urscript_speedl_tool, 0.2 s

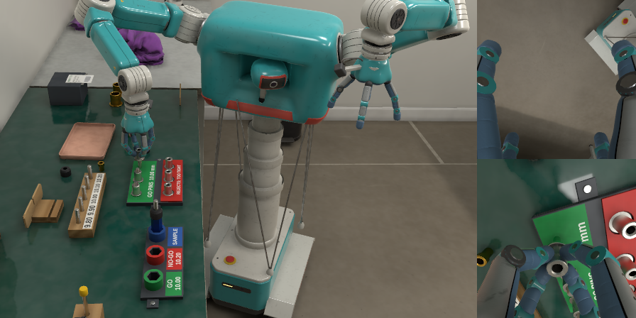R -237 753 1200, 0 100 0, 54 0 -84, 13, tips 0 -13 123, 14 0 123, 0 14 122, -13 0 122. L 307 499 1014, 0 100 0, -95 0 31, 126, tips 0 73 123, 73 0 123, 0 -73 123, -73 0 123. Base. Camera 820, 3 54 84, 100 -5 0

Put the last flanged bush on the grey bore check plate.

speedl(in_tool([-0.003, 0.002, 0.030, 0.00, 0.00, 0.00]), a=5) # right
rq_move(255) # right
set_thumb([0.000, 0.000, 0.000]) # right
set_index([0.000, 0.000, 0.000]) # right
set_middle([0.000, 0.000, 0.000]) # right
set_ring([0.000, 0.000, 0.000]) # right
speedl(in_tool([0.000, 0.000, 0.000, 0.00, 0.00, 0.00]), a=5) # left
rq_move(0) # left
set_thumb([0.000, 0.000, 0.000]) # left
set_index([0.000, 0.000, 0.000]) # left
set_middle([0.000, 0.000, 0.000]) # left
set_ring([0.000, 0.000, 0.000]) # left
set_base([0.000, 0.000, 0.00])
